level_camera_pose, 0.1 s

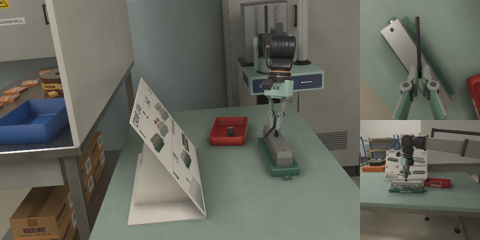R 245 444 1129, -15 96 -23, -85 0 53, 5. Base. Camera 557, -3 34 94, 100 9 0
R561611532485596477415500553005 B500500500

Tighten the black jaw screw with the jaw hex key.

R561611532485596477416500554045
